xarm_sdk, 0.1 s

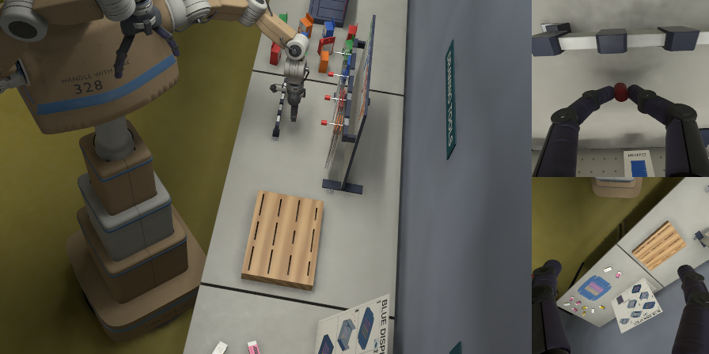R 253 49 702, 9 0 -100, 0 100 0, 126, tips 0 -74 146, 0 74 147. L 135 632 59, 6 8 -99, -74 67 0, 11, tips 0 15 146, 0 -12 146. Base. Camera 1230 -344 1729, -45 36 -82, 54 84 7
right.set_servo_cartesian([252.7, 49.4, 702.0, -179.9, 5.3, -180.0])
right.set_gripper_position(850)
right.move_thumb(0.0, -74.4, 146.1)
right.move_index(0.0, 73.7, 146.7)
left.set_servo_cartesian([135.4, 631.6, 58.9, 179.8, 5.8, -132.0])
left.set_gripper_position(73)
left.move_thumb(0.0, 14.9, 145.5)
left.move_index(0.0, -12.5, 145.8)
base.move(0.0, 0.0, 0.0)

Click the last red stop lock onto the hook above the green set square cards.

right.set_servo_cartesian([252.4, 49.2, 702.1, -179.9, 5.4, -180.0])
left.set_servo_cartesian([126.6, 643.9, 83.4, 180.0, 15.6, -132.0])
left.set_gripper_position(0)
left.move_thumb(0.0, 7.3, 142.5)
left.move_index(0.0, -1.2, 141.2)
